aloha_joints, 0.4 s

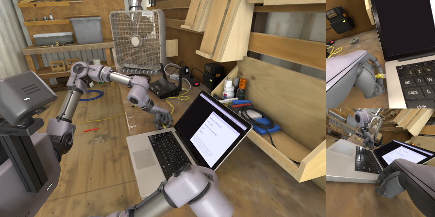R joints 83 -12 49 59 -107 -38, 631 36 22, -16 34 -93, 12 94 33, 5, tips 15 37 124, 21 57 125, 5 57 126, -12 58 122, -31 59 110. L joints -5 135 103 -72 44 -110, 498 396 7, 17 -24 -96, -75 -66 3, 2, tips 12 -34 108, 22 -56 111, 5 -45 63, -12 -43 55, -28 -40 51. Torso joints 171. Base. Camera 614 -412 541, -13 88 -46, 99 13 -4
[-0.080, 2.350, 1.803, -1.262, 0.775, -1.913, 0.02, 0.012, -0.034, 0.108, 0.022, -0.056, 0.111, 0.005, -0.045, 0.063, -0.012, -0.043, 0.055, -0.028, -0.040, 0.051, 1.447, -0.203, 0.856, 1.028, -1.868, -0.657, 0.06, 0.015, 0.037, 0.124, 0.021, 0.057, 0.125, 0.005, 0.057, 0.126, -0.012, 0.058, 0.122, -0.031, 0.059, 0.110, 0.171, 0.000, 0.000, 0.000]

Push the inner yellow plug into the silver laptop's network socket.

[-0.092, 2.370, 1.814, -1.258, 0.756, -1.894, 0.00, 0.018, -0.054, 0.097, 0.021, -0.035, 0.096, 0.005, -0.045, 0.063, -0.012, -0.043, 0.055, -0.027, -0.040, 0.052, 1.447, -0.203, 0.858, 1.027, -1.870, -0.656, 0.05, 0.015, 0.036, 0.125, 0.021, 0.057, 0.125, 0.005, 0.057, 0.125, -0.011, 0.058, 0.122, -0.031, 0.059, 0.110, 0.171, 0.000, 0.000, 0.000]
